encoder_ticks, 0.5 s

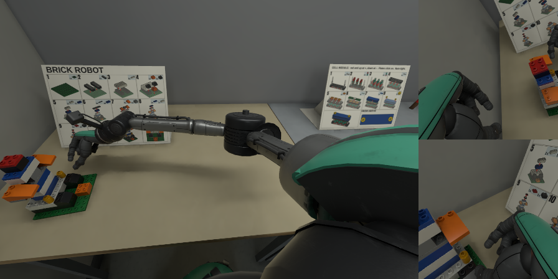R joints 69 20 -76 72 78 -32 45, 590 110 77, -18 69 -70, 97 24 -1, 16, tips 14 25 124, 15 68 125, 6 44 74, -10 40 66, -22 39 60. L joints 94 79 -74 115 78 -72 32, 491 308 244, -1 -1 -100, -100 9 1, 11, tips 15 -28 124, 15 -66 125, 6 -43 74, -10 -40 66, -21 -39 60. Torso joints 282. Base. Head -34 40. Camera 107 -48 490, 58 -43 -69, -56 -82 5
2836,2274,1179,2867,2936,1689,2563,16,14,25,124,15,68,125,6,44,74,-10,40,66,-22,39,60,3114,2949,1210,3360,2933,1228,2418,11,15,-28,124,15,-66,125,6,-43,74,-10,-40,66,-21,-39,60,282,0,0,2048,1656,2502

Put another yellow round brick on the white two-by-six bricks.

2848,2290,1208,2852,2992,1657,2501,16,15,25,124,15,68,125,6,44,74,-10,40,66,-22,39,60,3114,2949,1210,3360,2933,1228,2417,10,15,-29,124,15,-66,125,6,-43,73,-10,-40,66,-21,-39,59,282,0,0,2048,1658,2502
